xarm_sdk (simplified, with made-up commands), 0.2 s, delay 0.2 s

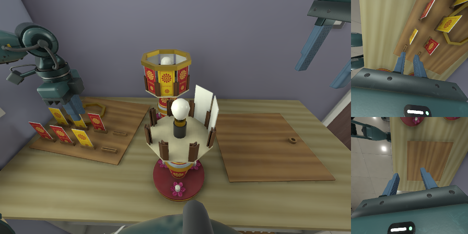R 382 -211 372, 0 1 -100, 93 37 0, 56. L 431 348 185, 0 1 -100, 99 17 0, 22. Base. Head 6 41. Camera 113 9 482, 75 8 -66, 11 -99 0
right.set_servo_cartesian([382.2, -211.3, 372.4, 179.8, -0.2, 112.0])
right.set_gripper_position(434)
left.set_servo_cartesian([431.3, 347.6, 185.1, 179.9, -0.3, 99.9])
left.set_gripper_position(171)
base.move(0.0, 0.0, 0.0)
head.move(6.3, 41.3)

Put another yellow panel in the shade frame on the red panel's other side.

right.set_servo_cartesian([382.2, -211.4, 372.4, 179.8, -0.2, 112.0])
left.set_servo_cartesian([432.8, 385.4, 137.8, 180.0, -0.2, 85.3])
base.move(0.1, -0.2, 0.0)
head.move(6.2, 41.3)
